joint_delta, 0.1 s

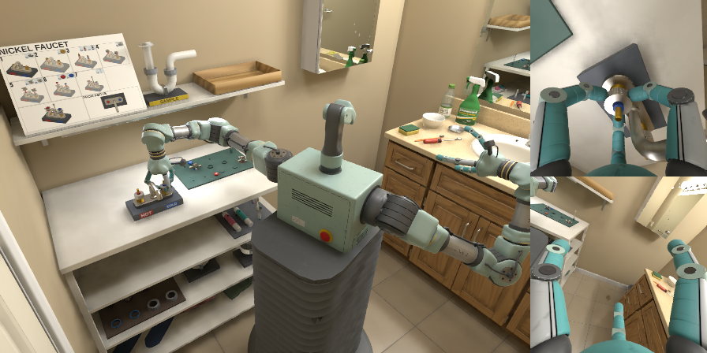R joints 41 46 19 116 -90 100 -133, 398 -250 293, 29 95 -9, 95 -30 -4, 142, tips 0 -82 147, 71 41 147, -71 41 147. L joints 98 80 69 98 -47 -130 -54, -191 619 65, 0 0 -100, -21 -98 0, 33, tips 0 24 133, 22 -13 133, -20 -12 133. Torso joints 247. Base. Camera -793 -466 861, 63 56 -54, 66 -75 -1

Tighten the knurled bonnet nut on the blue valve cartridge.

L498500502501500500485483t500485490i477513483m520512484 B500500500
